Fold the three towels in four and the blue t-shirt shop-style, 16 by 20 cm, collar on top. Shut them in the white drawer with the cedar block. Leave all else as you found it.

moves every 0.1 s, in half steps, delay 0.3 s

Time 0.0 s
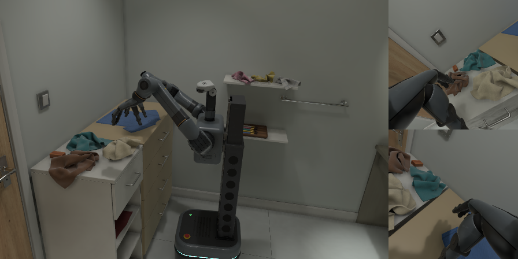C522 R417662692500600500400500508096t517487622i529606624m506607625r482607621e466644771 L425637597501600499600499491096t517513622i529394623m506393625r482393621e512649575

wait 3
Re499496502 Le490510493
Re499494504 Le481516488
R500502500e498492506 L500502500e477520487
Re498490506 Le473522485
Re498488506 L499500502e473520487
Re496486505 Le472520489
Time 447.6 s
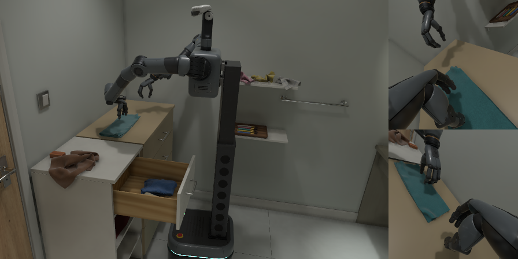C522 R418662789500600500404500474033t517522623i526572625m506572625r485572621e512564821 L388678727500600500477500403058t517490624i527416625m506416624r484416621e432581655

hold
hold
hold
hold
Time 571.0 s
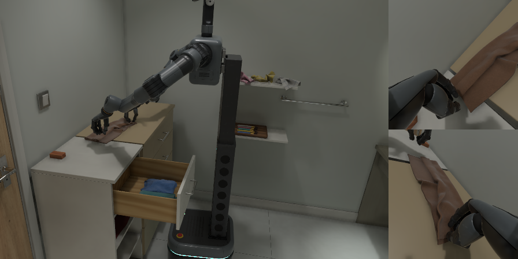C522 R401690739500600500404500473008t517535624i525560625m506559624r486559621e473589802 L376677655503600498591496458009t517466624i525441625m506441625r486440621e458590593

R491504522498488499500i500501500
R495504515500492500500
hold
hold
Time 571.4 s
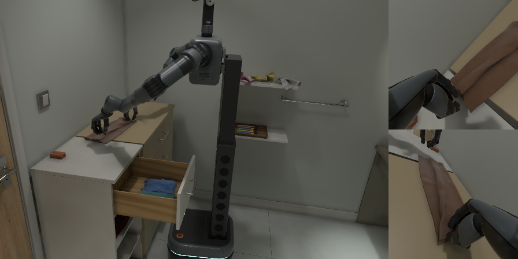C522 R398690747500600500410500456008t516534623i525559625m506559625r486559621e472585803 L376677655503600498591496458009t517466624i525441625m506441625r486440621e458590593

hold
L497498516t500504500i500495500m500495500r500495500e489496507
Rt500500501 L494496534499500498500t500510500i501489500m500489500r499490500
L492492552497500495500t500515500i501485500m500485500r499487500
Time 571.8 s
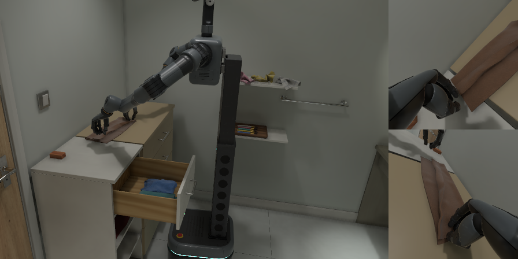C522 R398690748500600500412500453009t516534623i525559625m506559625r486559621e472585803 L376677655503600498591496458009t517466624i525441625m506441625r486440621e458590593

L493492563497500495500t500518500i502483500m500484500r499485500
Rt501499500 L495494572497500495500t500515500i501485500m500485500r499487500
L495494576498500493500i501491500r499489500
L499496579498502493500
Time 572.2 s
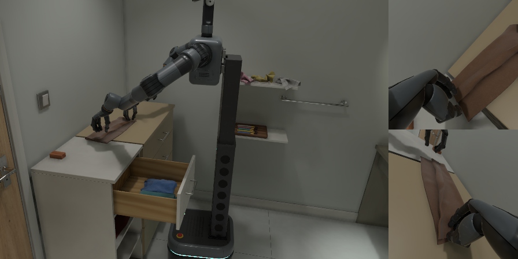C522 R398690748500600500412500453008t516535624i525559624m506559625r486559621e472585803 L375676663506600497591494459033t517477624i526428625m506428625r485429621e454590597

Ri500500501 L503498578496502493500
Rt500499500 L507500578496500493500e474504557
L511502579495500494500e477504560
L515508580496500493500e483508564
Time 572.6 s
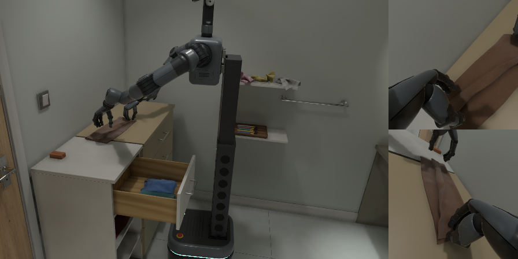C522 R398690748500600500412500453008t517535624i525559625m506559625r486559621e472585803 L375675680511599496590488458056t517489624i527417625m506416625r484417621e448592607

L517512581496500493500e485512569
Ri500500499 L518518577496500493500e489512570
L518524570496500493500
L516530551497500495500
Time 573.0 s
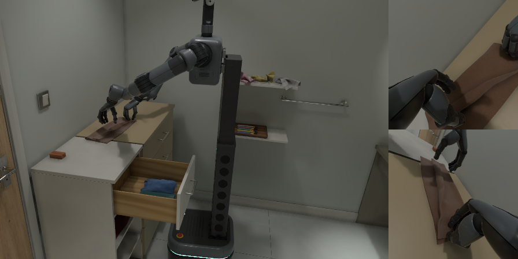C522 R398690748500600500412500453008t517535624i525559625m506559625r486559621e472585803 L377676697517598493589482459057t517490624i527417625m506416625r484416621e443593621

Rt500499500 L514534536499500498500
L511534520
L507528511
L503516503
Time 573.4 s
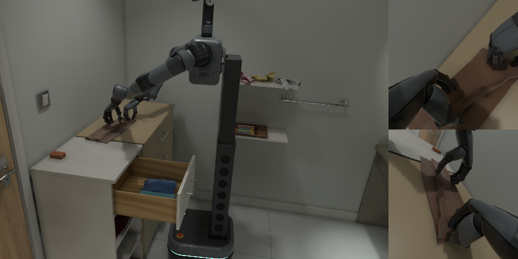C522 R398690749500600500412500453008t517535624i525559624m506559625r486559621e472585803 L381682710522597490588476459057t517490624i527417625m506416625r484416621e442596635

hold
Rt499499500
hold
L500500500
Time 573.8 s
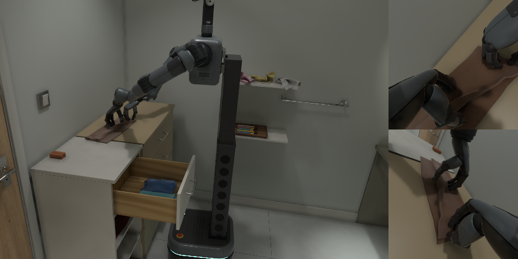C522 R398690748500600500412500453008t517534623i525559624m506559625r486559621e472585803 L383687712522597490588476459057t517490624i527417625m506416625r484416621e444599640

L504502499
Ri500501501 L509502497
Rt500499500 L514502494
L519500493
L521500492
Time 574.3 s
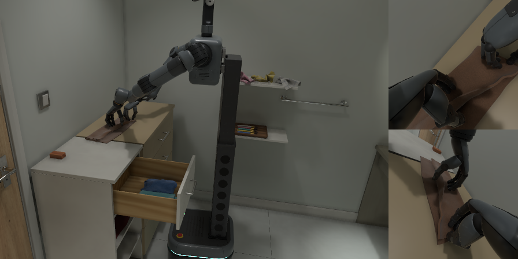C522 R398690748500600500412500453009t517534623i525559624m506559625r486559621e472585803 L384687712522597490588476459057t517490624i527417625m506416625r484416621e444599639

L523502493
Ri500501500m500500499 L522502490
Rm500500499 L524502491
Rm500501500 L524502491
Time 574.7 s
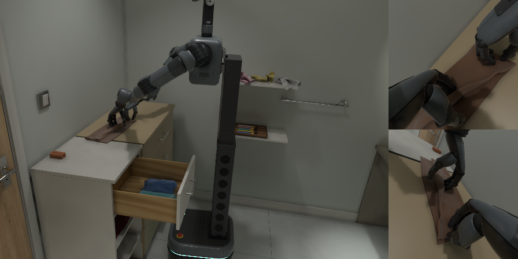C522 R398690748500600500412500453009t517534623i525559625m506559625r486559621e472585803 L388687710521597490588476459057t517490624i527417625m506416625r484416621e445600635

Rt500500501m500500501 L523502493e501498482
Rt501503499i500497499r500496500 L523500493
Rt501508497i500494498m500498499r500495500 L523500493
Rt501511497i499492498m500497499r500495500 L524502491
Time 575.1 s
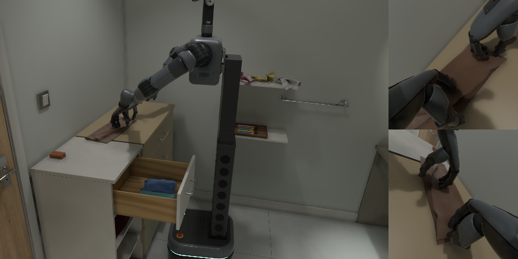C522 R398690748500600500412500453009t517534623i525559625m506560624r486559621e472585803 L393687708521597490588476459057t517490624i527417625m506416625r484416621e446601630

Rt500506499i500495499m500498500 L524500491
Rt501505499i500497499m500499500 L525500493
Rt500501500r500498500 L523500493
Rt500499500i500499500 L521502492
